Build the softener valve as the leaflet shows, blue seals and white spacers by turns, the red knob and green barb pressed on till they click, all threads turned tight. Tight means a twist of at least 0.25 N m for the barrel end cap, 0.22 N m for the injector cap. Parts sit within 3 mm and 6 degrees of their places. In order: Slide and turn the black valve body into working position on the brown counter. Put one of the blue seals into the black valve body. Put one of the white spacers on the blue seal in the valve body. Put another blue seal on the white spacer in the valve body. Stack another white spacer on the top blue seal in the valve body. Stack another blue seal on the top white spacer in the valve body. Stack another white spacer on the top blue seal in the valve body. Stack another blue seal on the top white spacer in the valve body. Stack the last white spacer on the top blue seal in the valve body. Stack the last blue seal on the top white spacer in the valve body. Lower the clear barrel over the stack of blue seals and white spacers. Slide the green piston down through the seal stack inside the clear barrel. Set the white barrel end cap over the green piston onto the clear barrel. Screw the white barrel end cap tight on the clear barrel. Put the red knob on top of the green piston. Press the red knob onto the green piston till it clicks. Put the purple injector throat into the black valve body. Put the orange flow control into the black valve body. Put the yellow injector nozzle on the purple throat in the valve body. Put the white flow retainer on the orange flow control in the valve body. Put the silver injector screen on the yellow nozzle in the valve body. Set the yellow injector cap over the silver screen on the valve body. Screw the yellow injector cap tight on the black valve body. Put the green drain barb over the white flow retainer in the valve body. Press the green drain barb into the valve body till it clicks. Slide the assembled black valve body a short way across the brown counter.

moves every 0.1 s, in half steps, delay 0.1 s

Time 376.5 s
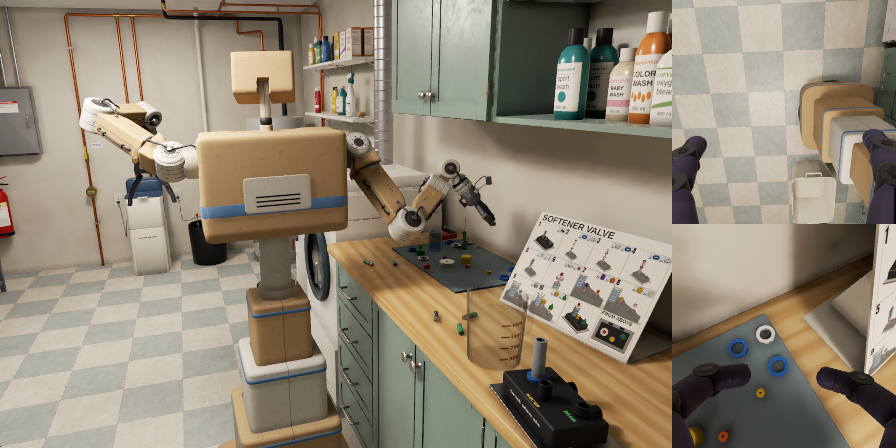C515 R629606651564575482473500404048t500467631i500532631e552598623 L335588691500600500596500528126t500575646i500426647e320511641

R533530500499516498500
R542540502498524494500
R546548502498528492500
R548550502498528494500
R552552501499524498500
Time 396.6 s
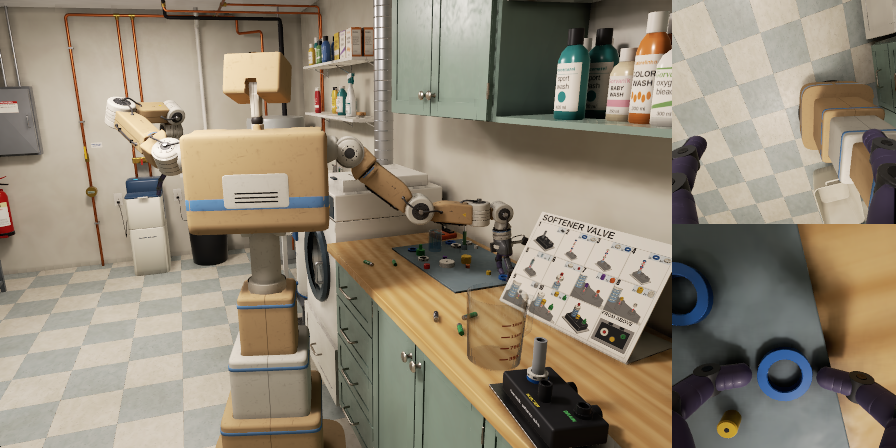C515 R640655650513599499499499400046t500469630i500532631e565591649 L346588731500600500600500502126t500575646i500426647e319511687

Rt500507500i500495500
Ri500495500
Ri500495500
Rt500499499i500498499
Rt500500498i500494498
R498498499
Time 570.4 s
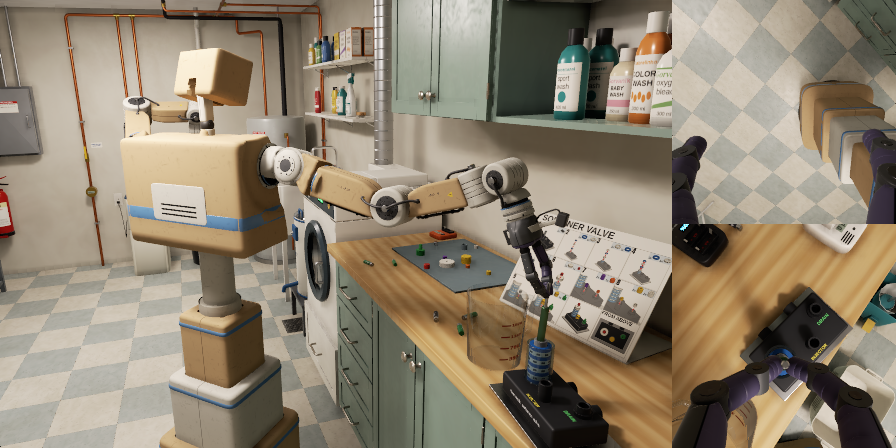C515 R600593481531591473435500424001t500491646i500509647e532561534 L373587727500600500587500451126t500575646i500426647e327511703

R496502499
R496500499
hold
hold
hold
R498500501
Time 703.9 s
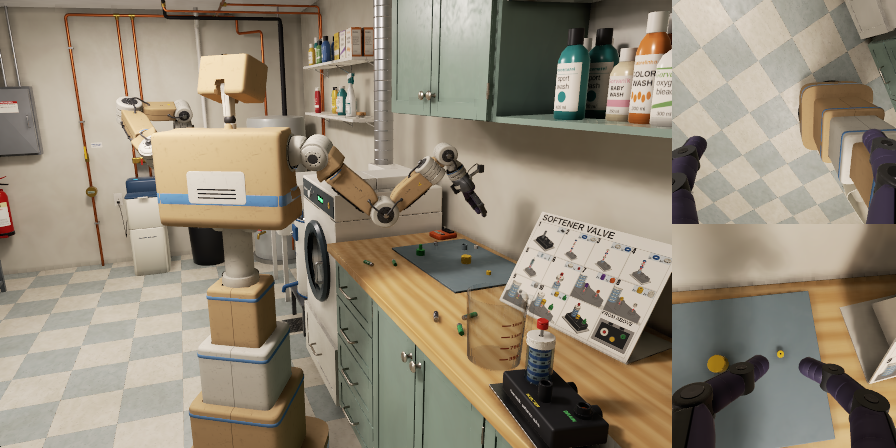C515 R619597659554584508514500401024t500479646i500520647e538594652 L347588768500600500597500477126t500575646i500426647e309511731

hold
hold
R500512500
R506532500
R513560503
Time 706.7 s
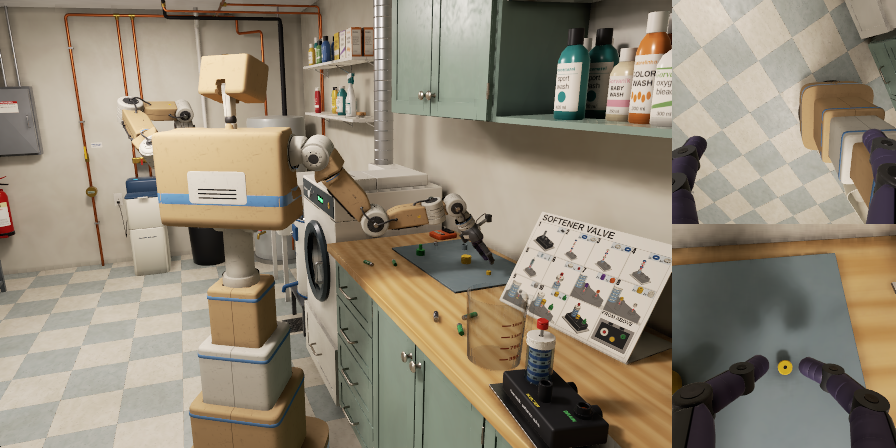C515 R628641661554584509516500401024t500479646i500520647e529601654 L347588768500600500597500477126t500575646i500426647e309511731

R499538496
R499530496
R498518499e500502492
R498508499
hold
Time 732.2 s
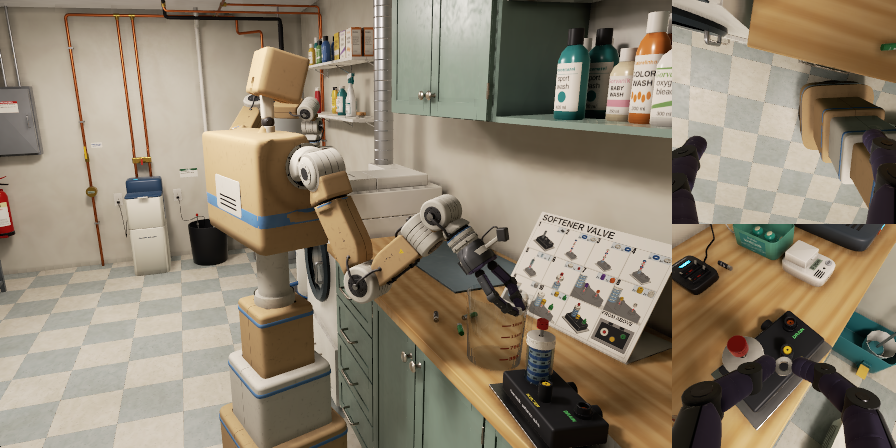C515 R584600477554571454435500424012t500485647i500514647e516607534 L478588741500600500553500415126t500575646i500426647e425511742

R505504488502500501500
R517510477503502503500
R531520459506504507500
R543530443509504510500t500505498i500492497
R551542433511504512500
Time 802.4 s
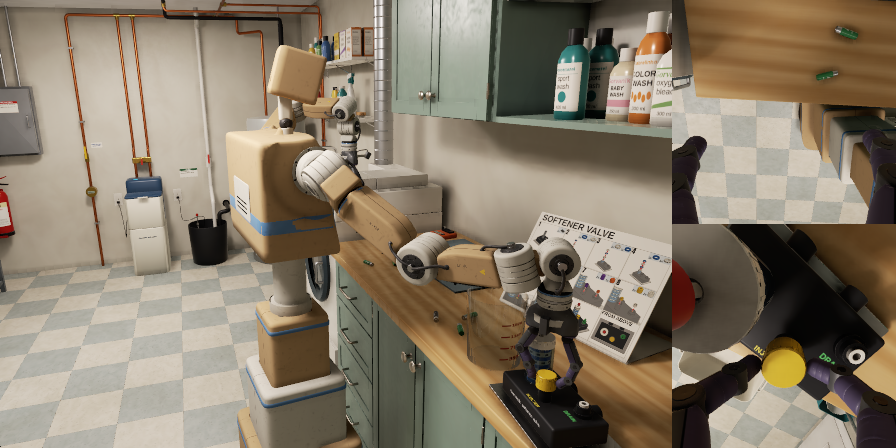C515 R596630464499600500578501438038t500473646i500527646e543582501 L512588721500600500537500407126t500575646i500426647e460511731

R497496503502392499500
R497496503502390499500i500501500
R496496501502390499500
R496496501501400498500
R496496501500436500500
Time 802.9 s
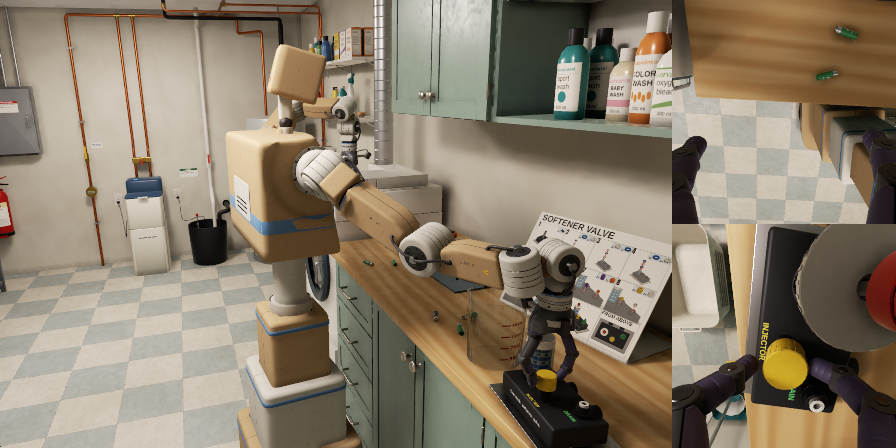C515 R597630464499600500595501533041t500471646i500528646e544575496 L512588721500600500537500407126t500575646i500426647e460511731

hold
R497494503500496500500
hold
hold
Rt500506499i500496500
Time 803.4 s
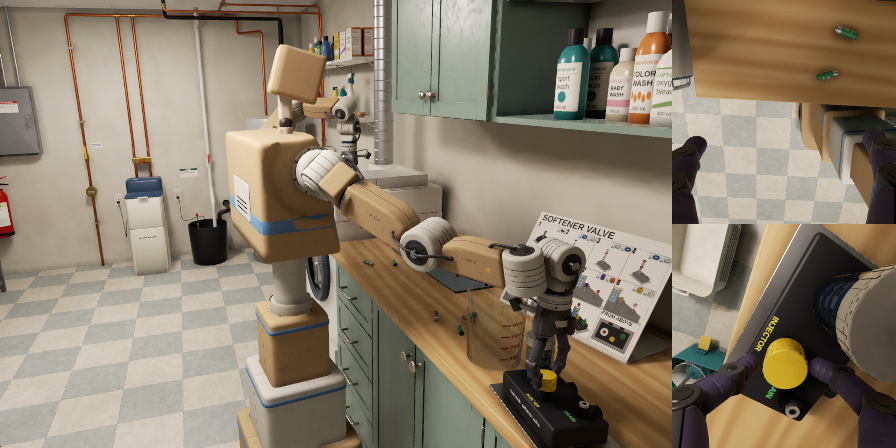C515 R597630464500600500581500558041t500471646i500528646e544572494 L512588721500600500537500407126t500575646i500426647e460511731

hold
Ri500496500
Rt500504500i500501500
Ri500495499
Rt500508498i500487496
R496496501500508500500t500508497i500484496
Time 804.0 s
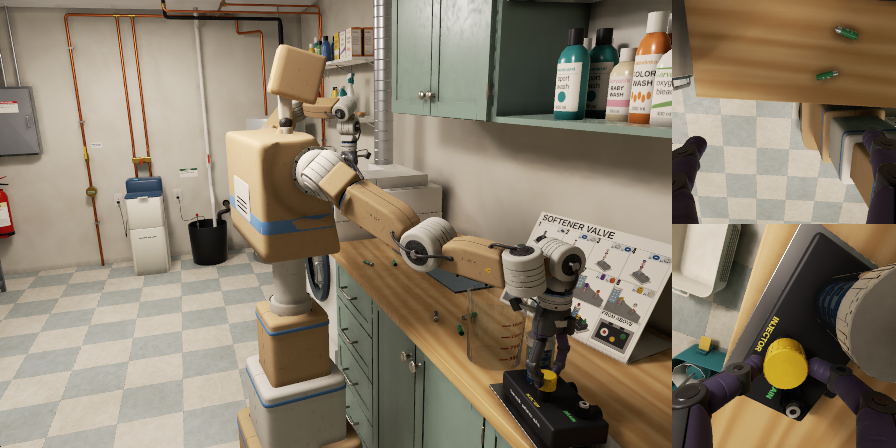C515 R597630464499600500582500558033t500477646i500526646e544572494 L512588721500600500537500407126t500575646i500426647e460511731

R496496501500546500500t500510497i500484496
R497496503500588500500t500510497i500484496
R497496503500610500500i500484495
R496498501498616501500t500512496i500483494
R496496501498614501500t500514495i500480493
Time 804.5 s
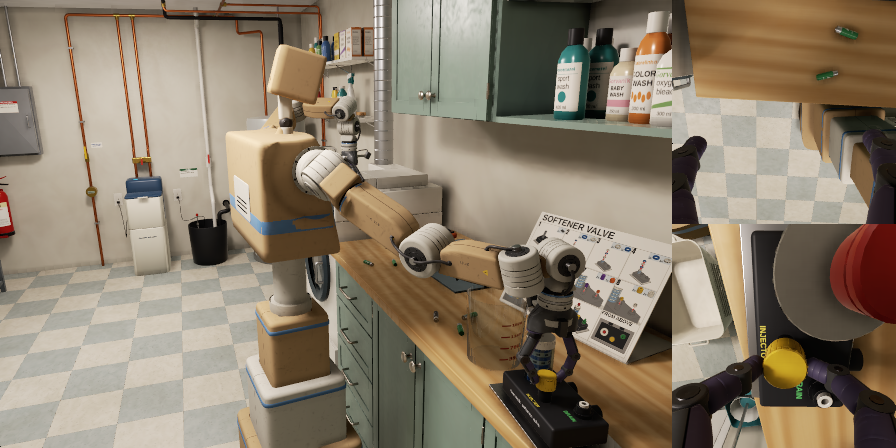C515 R597630464499600501600501498030t500477646i500524646e544576497 L512588721500600500537500407126t500575646i500426647e460511731

R496496501498614501500t500515494i500478492
R496496501498612499500t500517494i500476491
R498496501498606499500i500476491
R498496501500568500500
R498496501500524500500
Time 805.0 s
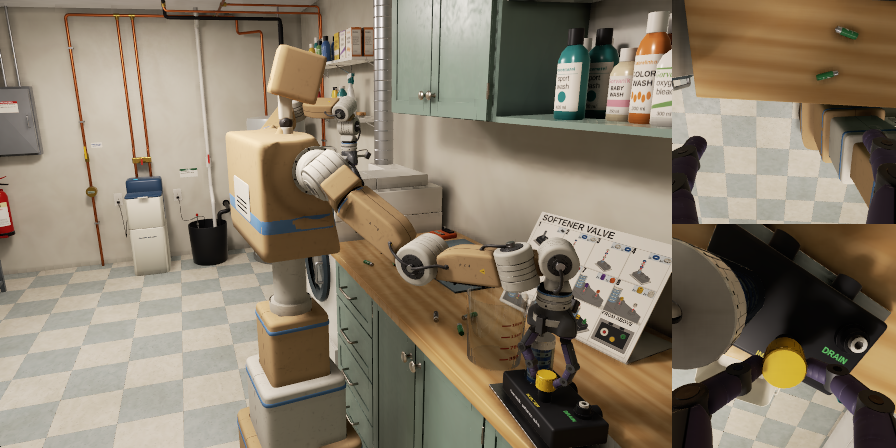C515 R596630464500600500553501415029t500477646i500523646e543583502 L512588721500600500537500407126t500575646i500426647e460511731

hold
hold
Rt500514495i500482494
R498496501500494500500t500505499i500494499
R498496501500490500500t500499500i500501500
R498496501500480500500t500497500i500503500
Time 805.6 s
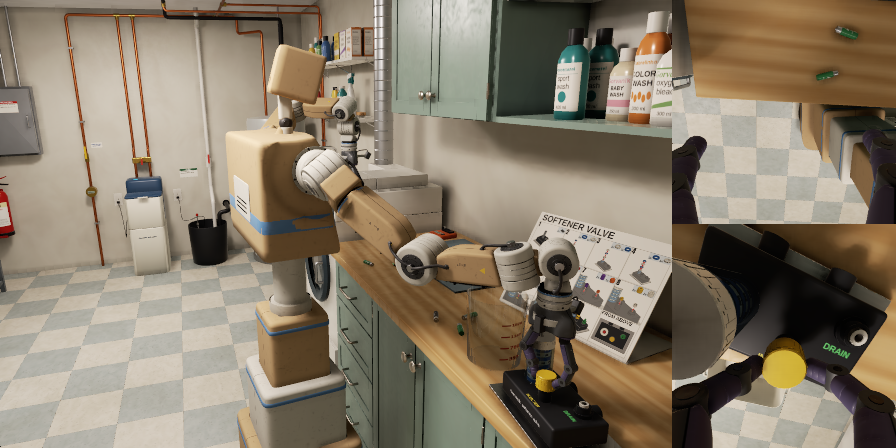C515 R596630464499600501549501413030t500476646i500523646e543583502 L512588721500600500537500407126t500575646i500426647e460511731

R498498501499446498500t500496500i500504500
R496498501499410498500
R496496501500394500500
R496494501500392500500e507470480
R496496501502392499500t500499500i500501500
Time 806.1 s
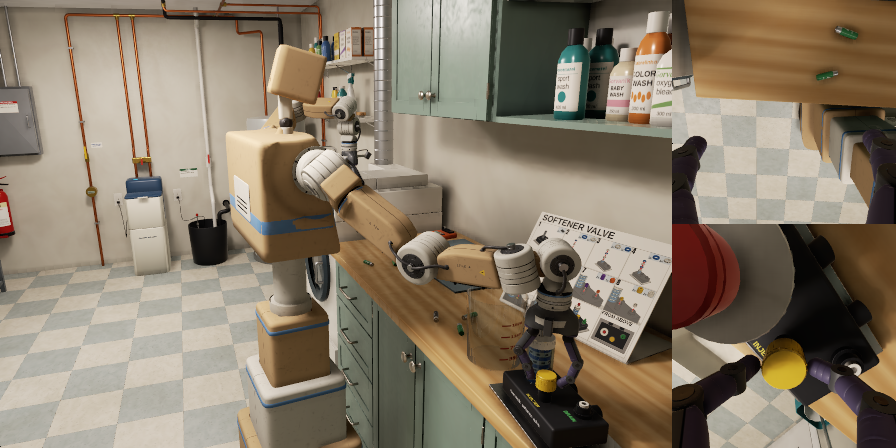C515 R597630464500600500589500455039t500472646i500527646e543581501 L512588721500600500537500407126t500575646i500426647e460511731

R496496501502390499500
R496496501502392499500
R497496503502400499500
R495496503500434500500
hold
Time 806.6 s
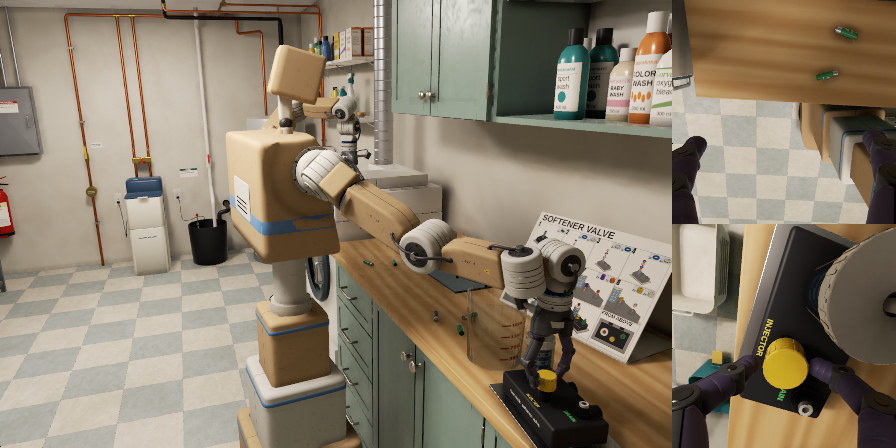C515 R597631464500600501588500548040t500471646i500528646e544573494 L512588721500600500537500407126t500575646i500426647e460511731

hold
hold
Rt500505500i500495500
hold
Rt500505500
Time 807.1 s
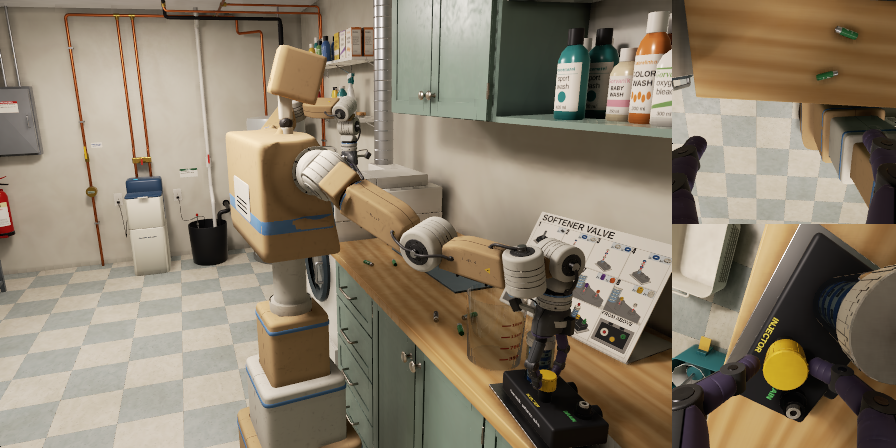C515 R596630464500600500582500558037t500473646i500527647e544572494 L512588721500600500537500407126t500575646i500426647e460511731

Rt500505500i500501500
R496496501t500503500i500501500
Rt500506498i500489497
Rt500512495i500478493
Rt500514494i500475491
R496496501500524500500t500515495
R496494501500568500500t500515495i500476492
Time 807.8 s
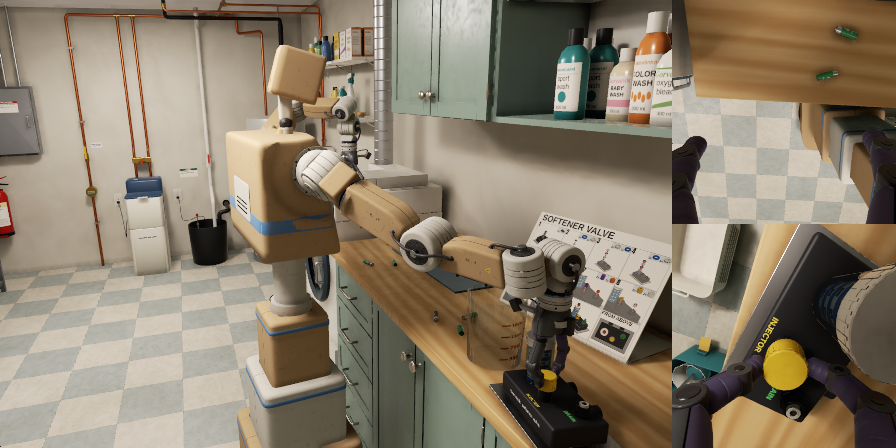C515 R597631464499600500583500556030t500478646i500524646e544572494 L512588721500600500537500407126t500575646i500426647e460511731

R496494501500602500500
R496496501498614501500i500476491
R496496501498616501500t500517493i500474490
R496496501498614501500
R496496501498614501500
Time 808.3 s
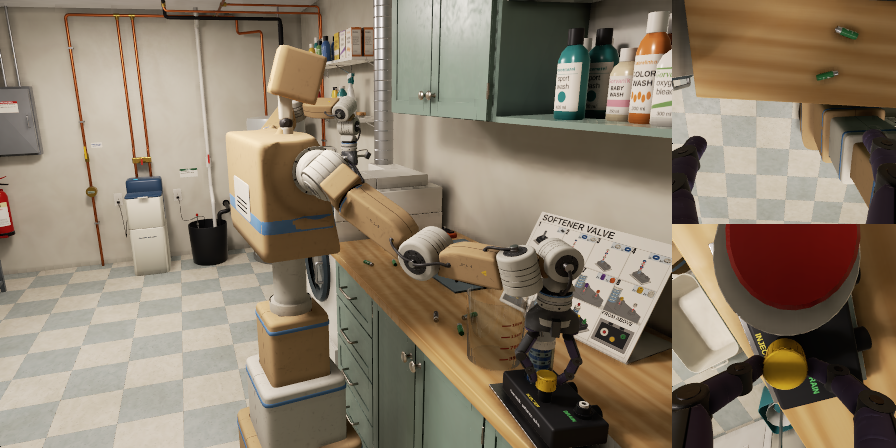C515 R596631464499600501594501466030t500478646i500524646e544579499 L512588721500600500537500407126t500575646i500426647e460511731

R498494501498612501500
R498496501498590501500
R496496499499542498500
R496494499499512498500
hold
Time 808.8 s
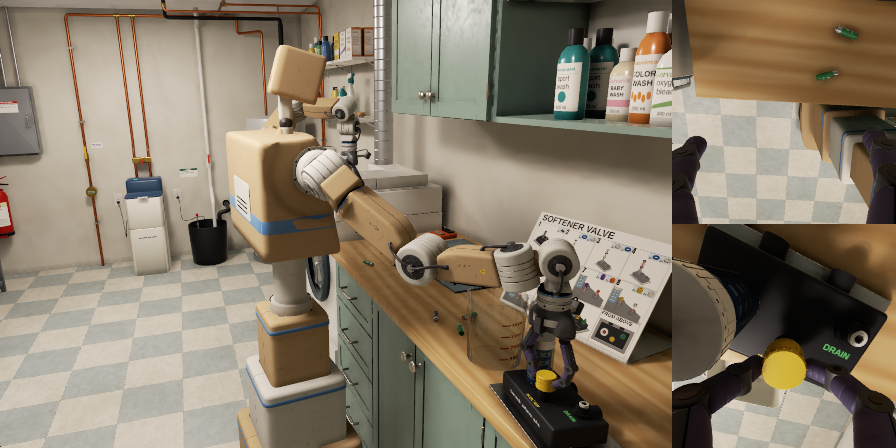C515 R596631464500600501549501413029t500477646i500523646e543583502 L512588721500600500537500407126t500575646i500426647e460511731

hold
R496496501500496500500t500510497i500487496
R496496501500494500500t500501500i500500501
R496494501500490500500t500498500i500502500
R496496499500480500500t500496500i500504500
R498496501500444500500
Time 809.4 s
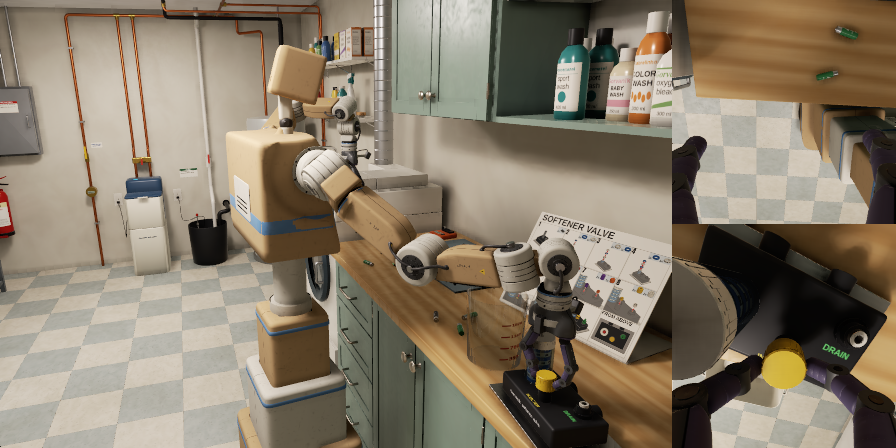C515 R596630464500600500551500414033t500475646i500525647e543583502 L512588721500600500537500407126t500575646i500426647e460511731

R498496501500410500500
R497496503500394500500t500499500
R496496501502390499500t500499500i500501500
R496496501502390499500t500499500
R496494501502394499500
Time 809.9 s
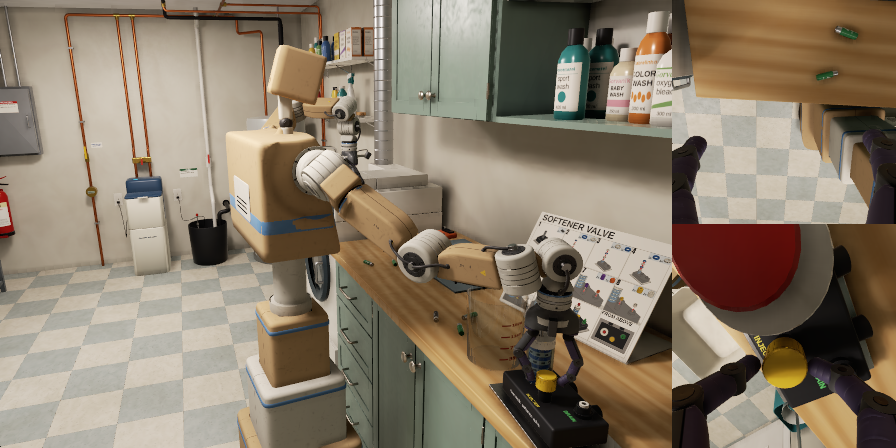C515 R596631464499600500597501474039t500472646i500528647e543580499 L512588721500600500537500407126t500575646i500426647e460511731

R497494503502392499500e504462474
R497494503500398500500
R496496501500436500500
hold
R497496503502498499500
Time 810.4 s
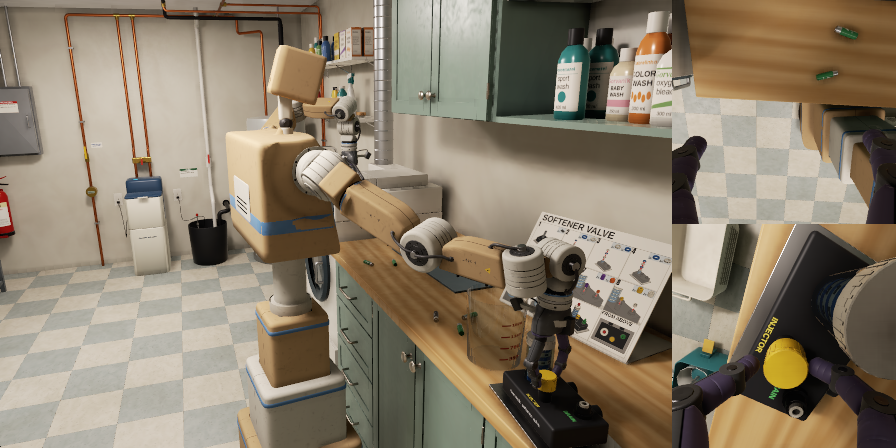C515 R597630464499600500582501557040t500471646i500528647e544572494 L512588721500600500537500407126t500575646i500426647e460511731

hold
Rt500505500i500495500
hold
Rt500505500i500495500
Rt500505500i500499500
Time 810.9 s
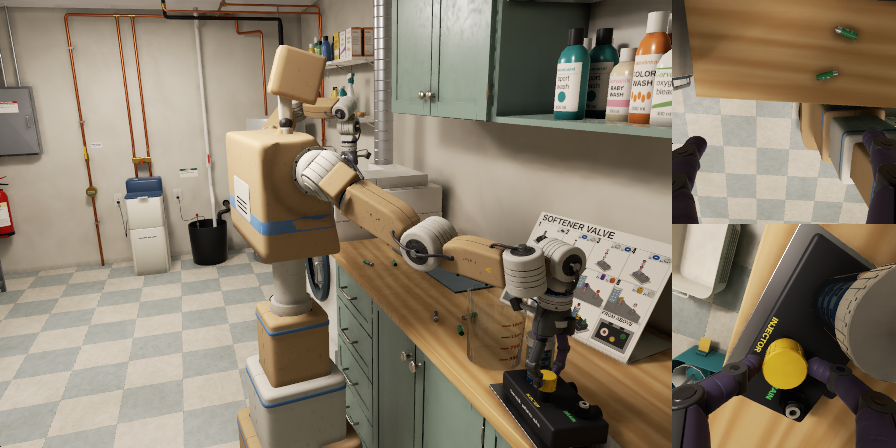C515 R597630464499600501582500558034t500475646i500526647e544572494 L512588721500600500537500407126t500575646i500426647e460511731

Rt500501499i500498499
Rt500507498i500488497
R496496501t500513495i500478492
Rt500517493i500473489
R496494501499506498500t500517494
R496494501498546501500i500474490
R496494501498590501500
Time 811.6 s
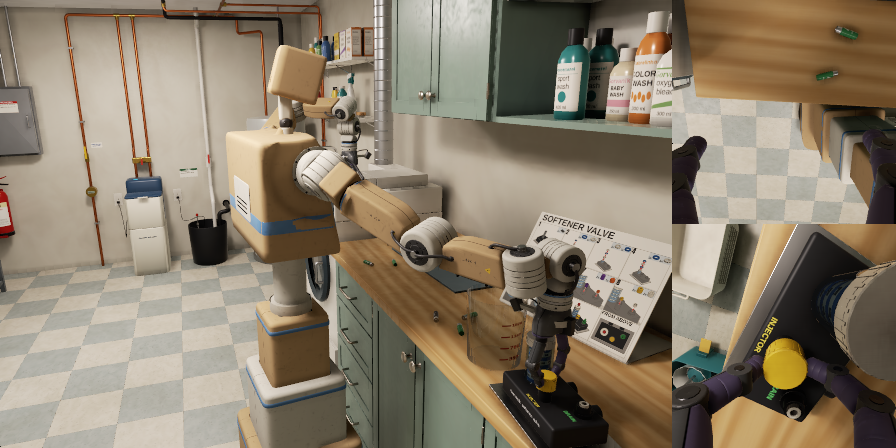C515 R597630464500600501585500553029t500478645i500524646e544572494 L512588721500600500537500407126t500575646i500426647e460511731

R496494501498608501500
R496494501500612500500
R496494501500616500500
R496496501498614501500
R496496501498616501500
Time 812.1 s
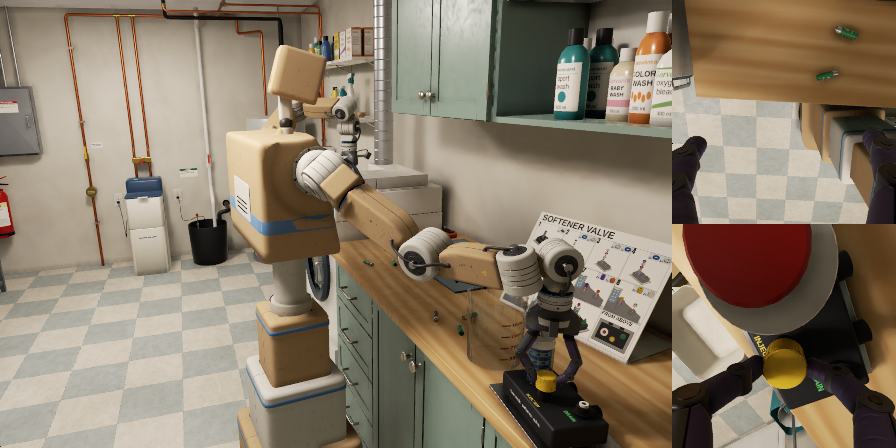C515 R597630464499600501590501456029t500478646i500523646e544579499 L512588721500600500537500407126t500575646i500426647e460511731

R496494501498604501500
R496494499498566501500
hold
hold
hold
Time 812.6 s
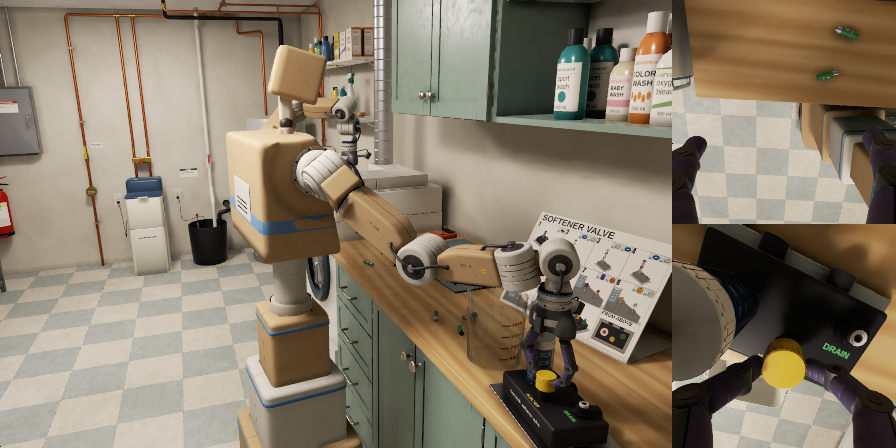C515 R596630464499600501548501412029t500477646i500523646e543583502 L512588721500600500537500407126t500575646i500426647e460511731

Rt500509497i500487496
R496496501500494500500t500499500i500499500
R496496501500490500500t500498500i500502500
R496496501500478500500t500496500i500504500
R496496501500444500500t500497500i500504500
R498496501500412500500
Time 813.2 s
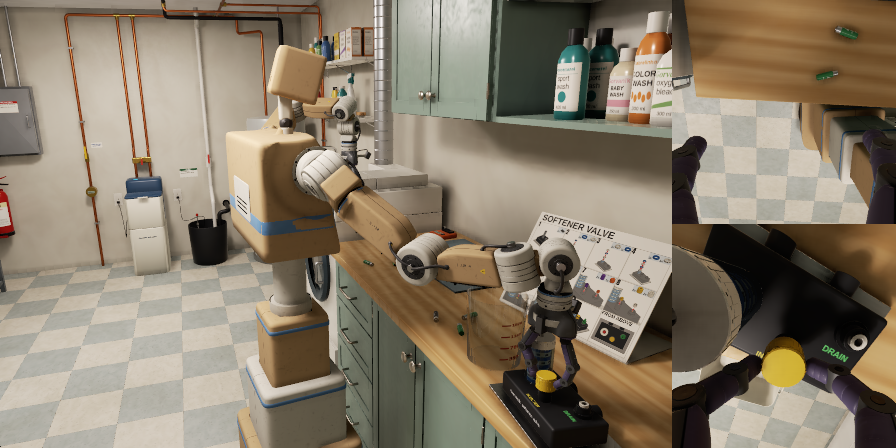C515 R596630464499600500559501419035t500473646i500525646e543583502 L512588721500600500537500407126t500575646i500426647e460511731

R499496502500394500500t500498500
R497496503502390499500e506472482
R496496501502390499500i500501500
R496494501501392498500
R496496501502392499500
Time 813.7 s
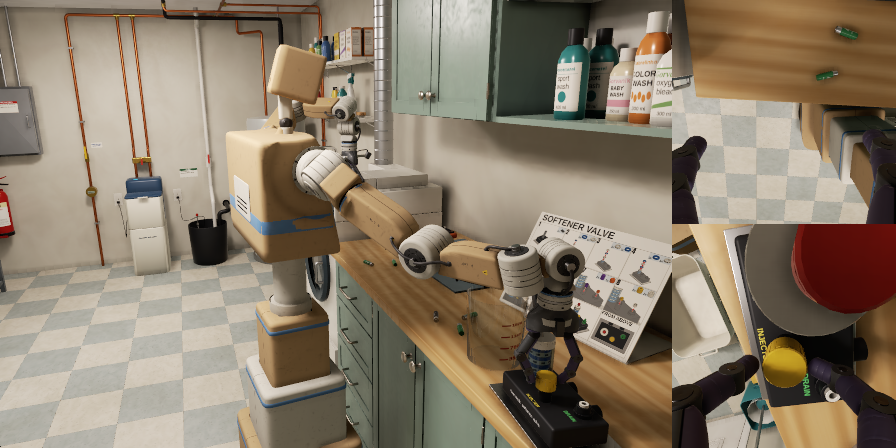C515 R596630463499600500600501503040t500471646i500528647e544577498 L512588721500600500537500407126t500575646i500426647e460511731

R497496503502400499500
R496496501500436500500
hold
hold
hold
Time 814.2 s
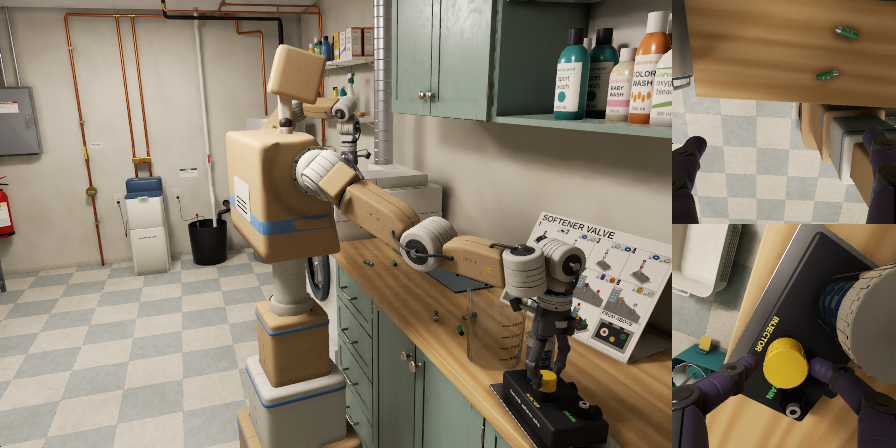C515 R597630463499600500582501558041t500471646i500528647e544572494 L512588721500600500537500407126t500575646i500426647e460511731

Rt500505500i500495500
hold
Rt500505500i500495500
Rt500505500i500501500
Rt500505500
Rt500503499i500494498
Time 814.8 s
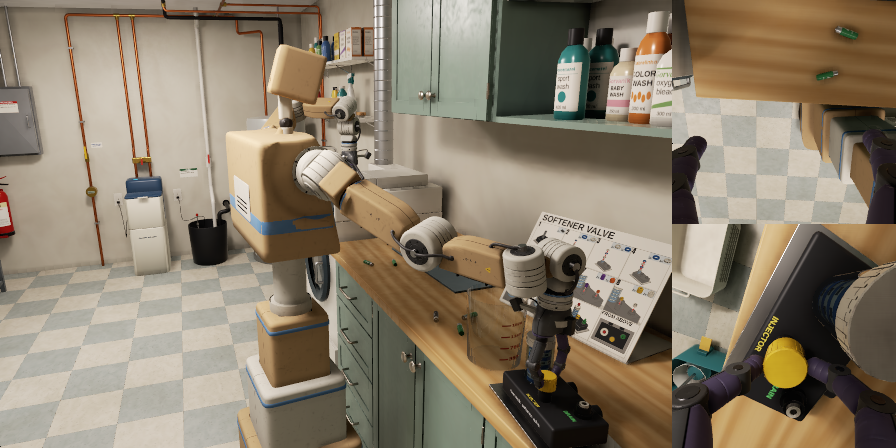C515 R597630463499600500582500557033t500477646i500526647e544572494 L512588721500600500537500407126t500575646i500426647e460511731

Rt500509496i500483495
R497496503t500515494i500474491
R497496503500524500500t500517493i500473490
R497494503500568500500
R494494502500600500500
R496496501500612500500
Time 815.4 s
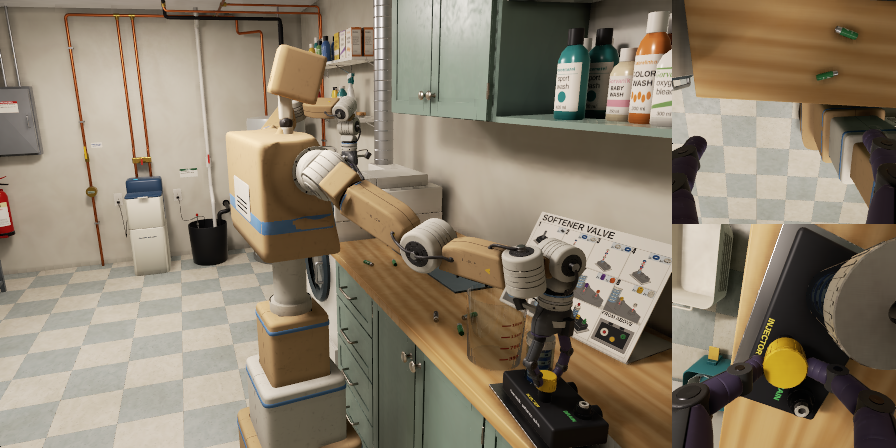C515 R597630464499600500593501538029t500478646i500523646e544574495 L512588721500600500537500407126t500575646i500426647e460511731

R497496503498612501500
R497494503498614501500
R496496501498616501500
R498496501498612501500
R498494501498588501500
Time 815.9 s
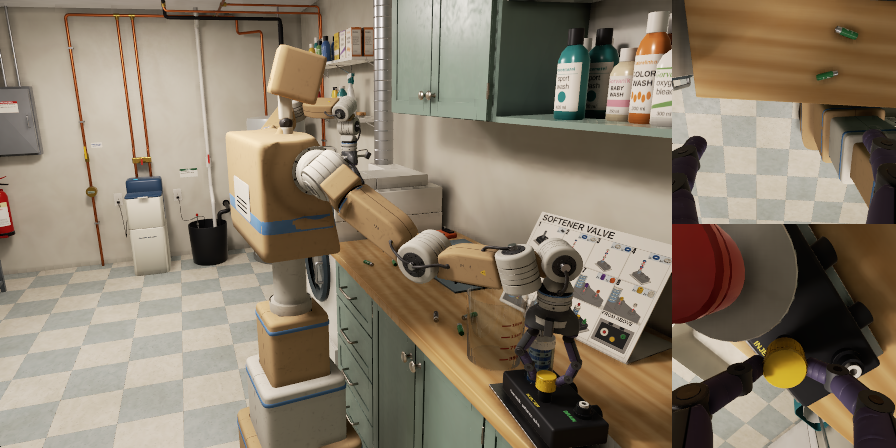C515 R596631464499600501579501439029t500478646i500523646e543581501 L512588721500600500537500407126t500575646i500426647e460511731

R498494501498544501500
hold
R498494501499500498500
hold
R498494501500498500500
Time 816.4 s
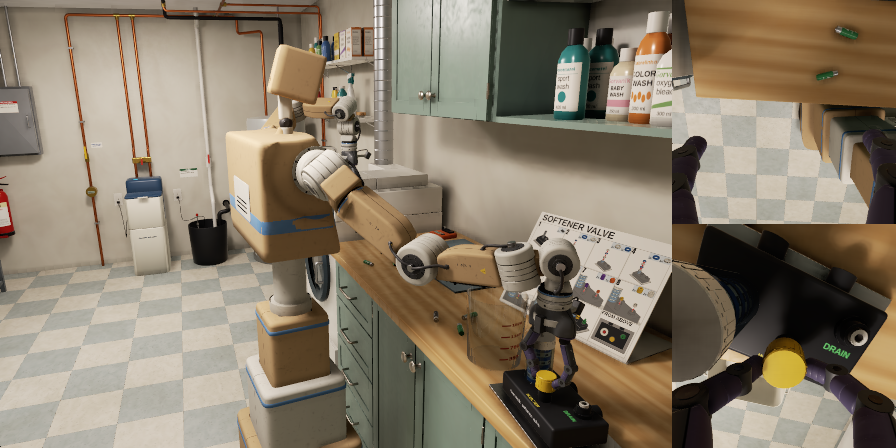C515 R596631464499600500548501412029t500477646i500523646e543583502 L512588721500600500537500407126t500575646i500426647e460511731

hold
hold
Rt500509497i500488496
R498494499500494500500t500501500i500499500
R498494501500488500500t500498500i500502500
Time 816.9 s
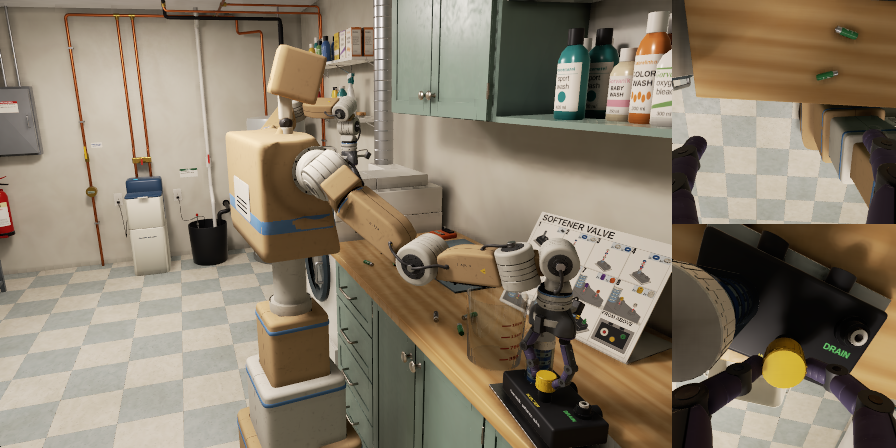C515 R596631464499600500548501413029t500477646i500523646e543583502 L512588721500600500537500407126t500575646i500426647e460511731

R496496501500478500500t500497500i500504500
R496496501499446498500t500497500i500504500
R496496501502412499500
R496496501502394499500t500499500
R496496501502390499500t500499500i500501500e506474482
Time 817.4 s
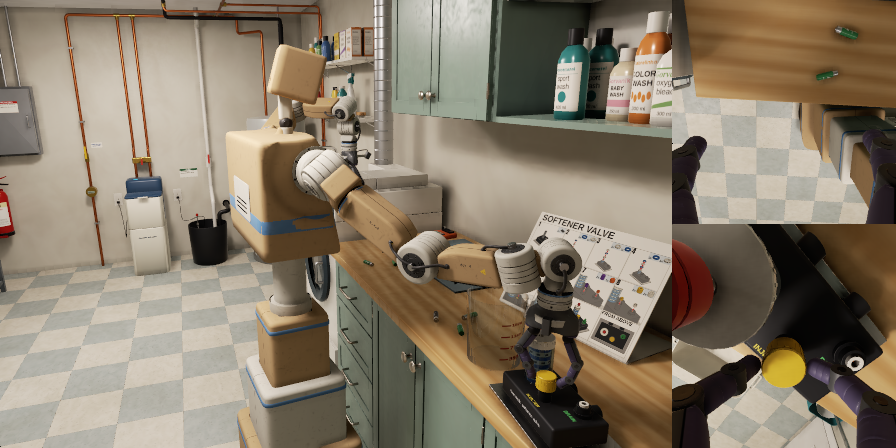C515 R597630464499600500584501446038t500472646i500527646e543582501 L512588721500600500537500407126t500575646i500426647e460511731

R497496503500392500500i500501500
R496494501500390500500t500499500
R496496501502390499500
R497496503502400499500
R497494503502436499500
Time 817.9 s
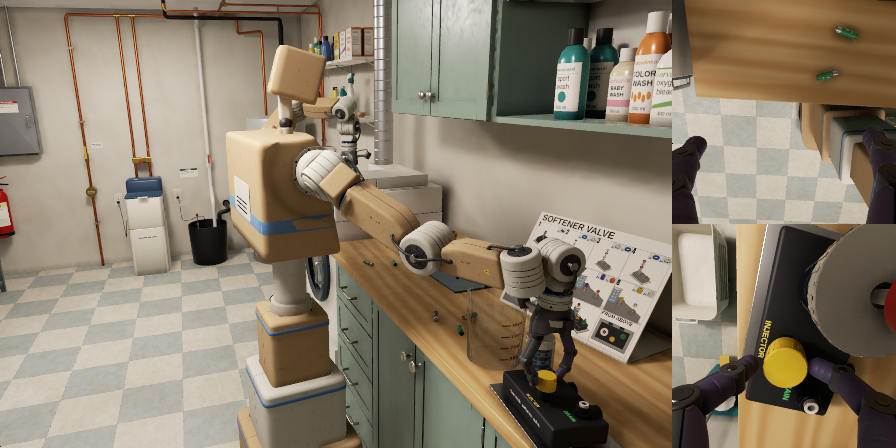C515 R597630463499600500591501541040t500471646i500528646e544575496 L512588721500600500537500407126t500575646i500426647e460511731

R496494501502478499500
hold
hold
Rt500505500i500495500
hold
Rt500505500
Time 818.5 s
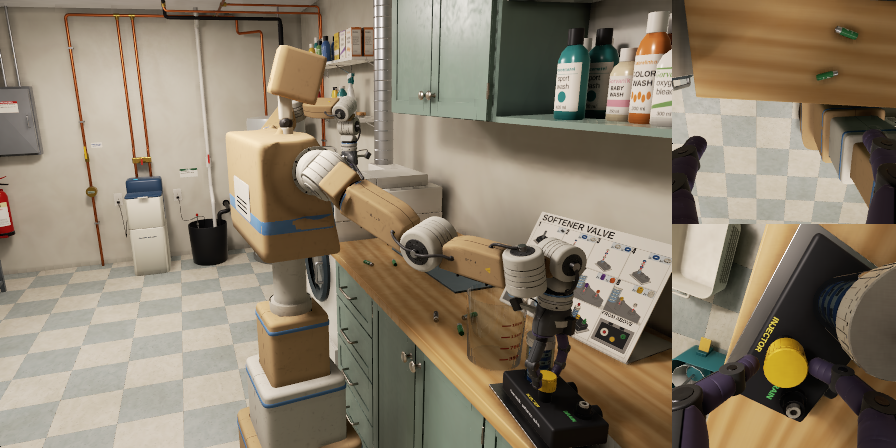C515 R597630464499600501582500558039t500472646i500527646e544572494 L512588721500600500537500407126t500575646i500426647e460511731

Rt500505500i500501500
Rt500505500
Rt500504499i500493499
Rt500509496i500482494
Rt500515494i500473490
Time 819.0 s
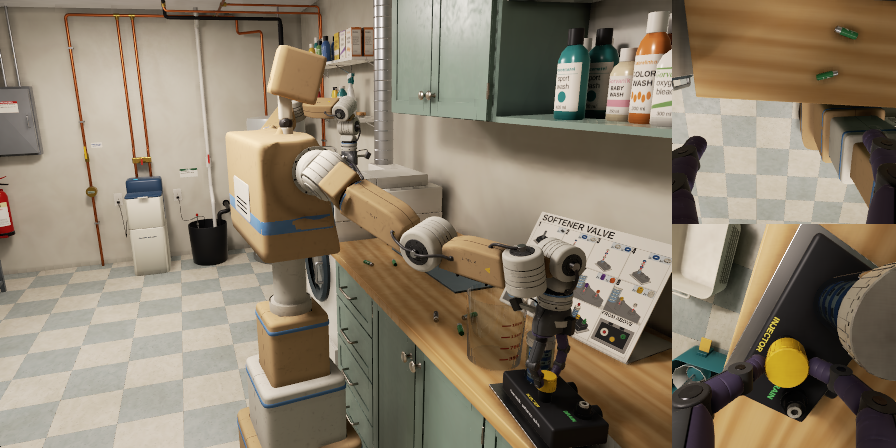C515 R596630463499600501582500557031t500478646i500526647e544572494 L512588721500600500537500407126t500575646i500426647e460511731

R497496503500506500500t500516493i500473489
R497496503498546501500t500517493i500474490
R496496501498588501500
R496494501498610499500
R496494501498614499500
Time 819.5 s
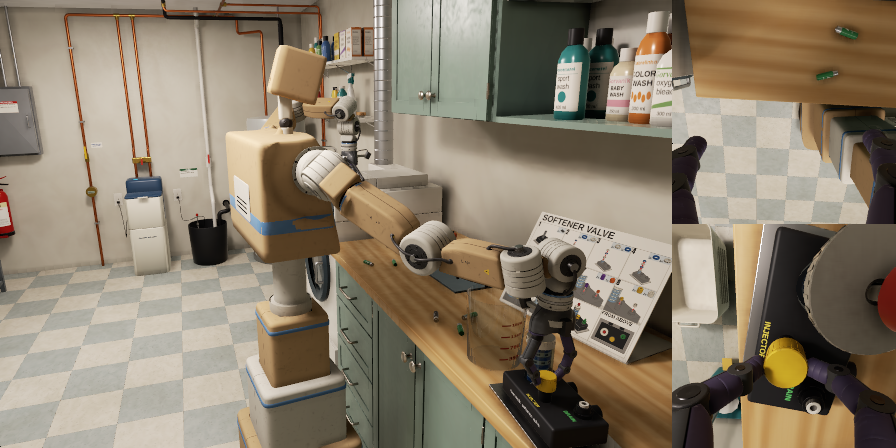C515 R596630464499600501598501519029t500478645i500524646e544575496 L512588721500600500537500407126t500575646i500426647e460511731

R498496501498616501500
R498496501500616500500
R498494501498612501500
R498494501498604501500
R498496501498568501500
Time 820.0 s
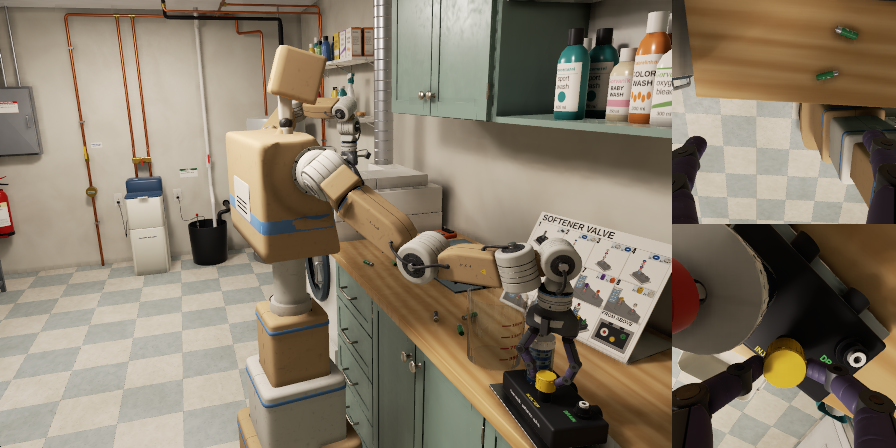C515 R596630464499600501566501425029t500477646i500523646e543582501 L512588721500600500537500407126t500575646i500426647e460511731

R496494499499528498500
hold
hold
R498494501498498501500t500514496i500482494
R498494501498496501500t500505499i500494499
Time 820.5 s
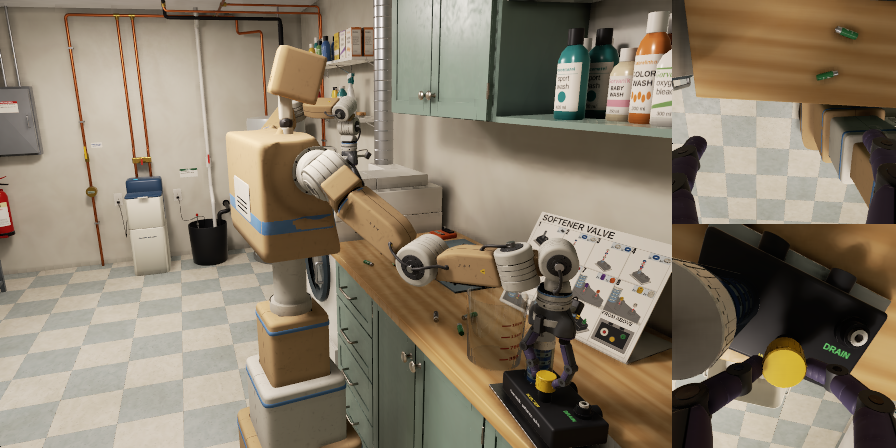C515 R596630464500600501549501413029t500477646i500523646e543583502 L512588721500600500537500407126t500575646i500426647e460511731

R498494499500490500500t500499500i500501500
R498496501500480500500t500497500i500503500
R498496501500450500500t500497500i500504500
R496496501500418500500
R496496501502402499500e507478486
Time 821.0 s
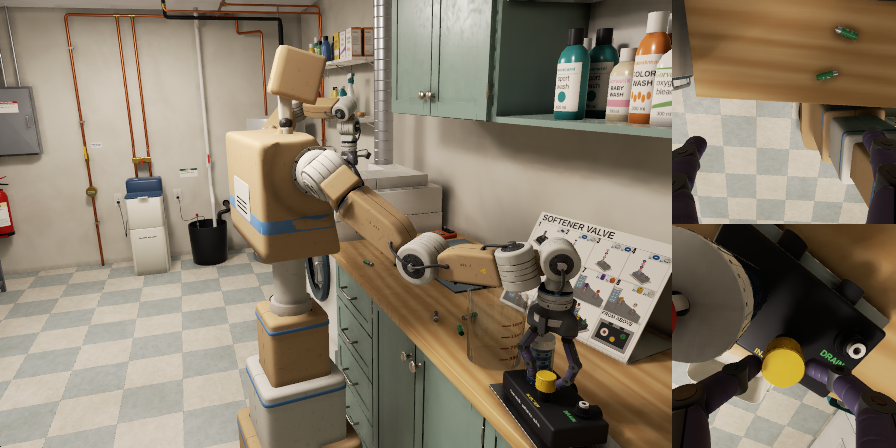C515 R597630464499600500571501429036t500473646i500526646e543582501 L512588721500600500537500407126t500575646i500426647e460511731

R496494501502398499500t500499500
R497494503502396499500t500498500i500501500
R497494503502406499500
R497496503502440499500i500501500
R496496501500478500500
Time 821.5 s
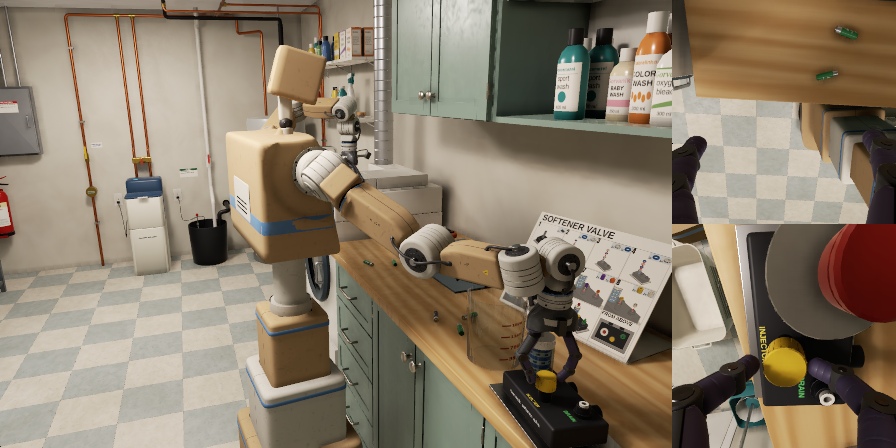C515 R597630464499600500600501510040t500471646i500528646e544577498 L512588721500600500537500407126t500575646i500426647e460511731

hold
hold
Rt500506500i500496501
hold
Rt500506500i500495500
Rt500506500i500498500
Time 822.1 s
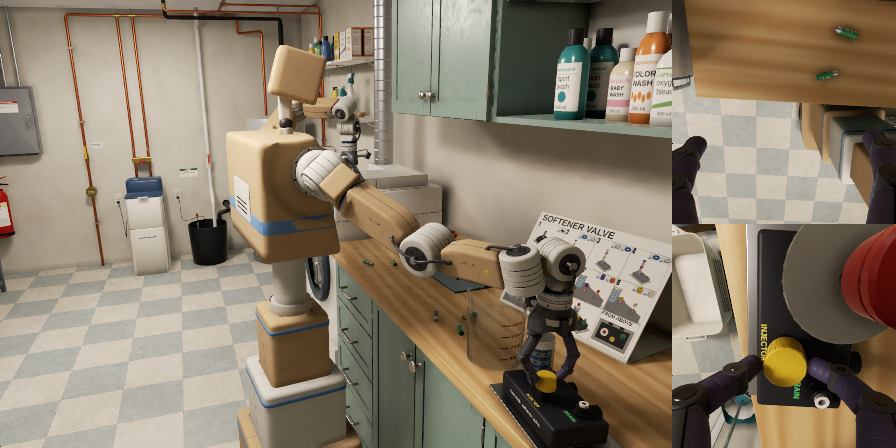C515 R597630464499600500599501514034t500475646i500526647e544576497 L512588721500600500537500407126t500575646i500426647e460511731

Rt500508497i500488496
Rt500516494i500476491
Rt500522490i500466485
Rt500521491
R497494503499514498500t500522491
R496494501499538498500
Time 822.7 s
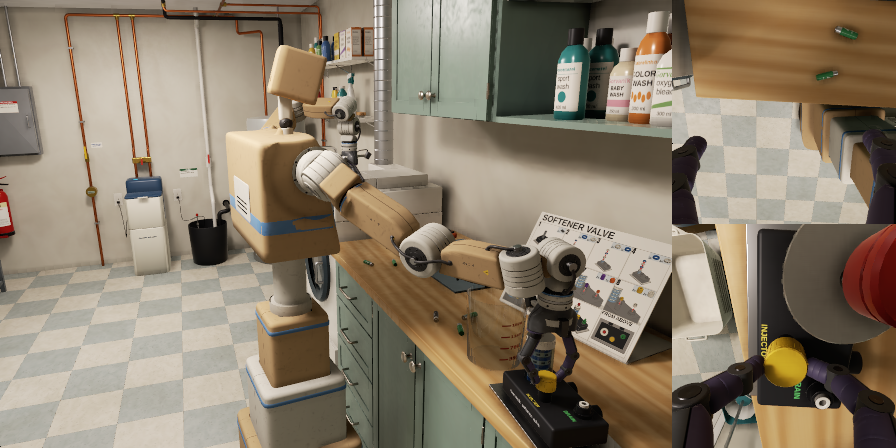C515 R596630464499600500599501513029t500478646i500524646e544576497 L512588721500600500537500407126t500575646i500426647e460511731

R496494501500556500500
R497494503500562500500
R499494502500550500500
R498494501500526500500
hold
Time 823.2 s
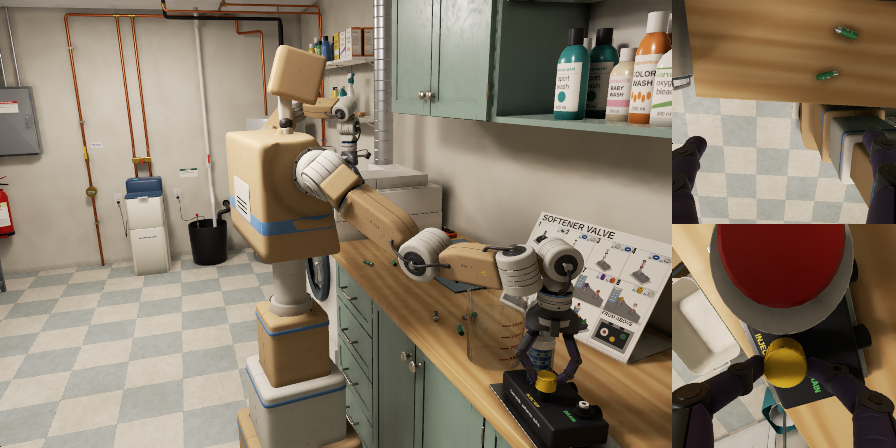C515 R596630464499600501596501471028t500478646i500523646e544580499 L512588721500600500537500407126t500575646i500426647e460511731

hold
R496494501498528501500
R496494501498552501500
R499494502500540500500
hold
